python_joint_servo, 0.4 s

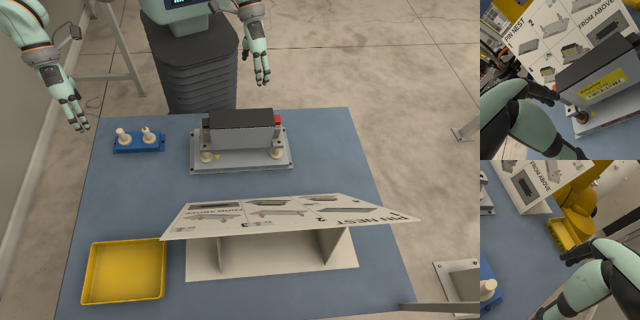R joints 54 121 -47 128 103 -52 53, 417 -388 187, 0 -1 -100, 100 0 0, 81, tips 13 -10 103, 18 89 104, 3 90 105. L joints 101 46 -68 117 104 -116 130, 461 38 200, 0 -1 -100, -100 0 0, 81, tips 13 10 103, 18 -89 104, 3 -90 105. Torso joints 227. Base. Camera 926 -226 677, -43 22 -87, 42 91 3
right.servo_j([0.937, 2.107, -0.823, 2.226, 1.793, -0.899, 0.922])
right.gripper.move(0.081)
right.move_thumb(0.013, -0.010, 0.103)
right.move_index(0.018, 0.089, 0.104)
right.move_middle(0.003, 0.090, 0.105)
left.servo_j([1.758, 0.803, -1.178, 2.048, 1.819, -2.023, 2.267])
left.gripper.move(0.081)
left.move_thumb(0.013, 0.010, 0.103)
left.move_index(0.018, -0.089, 0.104)
left.move_middle(0.003, -0.090, 0.105)
torso.move(0.227)
base.move(0.000, 0.000, 0.000)

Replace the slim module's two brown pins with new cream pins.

right.servo_j([0.938, 2.109, -0.822, 2.228, 1.794, -0.899, 0.924])
left.servo_j([1.759, 0.805, -1.178, 2.051, 1.819, -2.023, 2.268])
base.move(0.000, -0.001, 0.000)
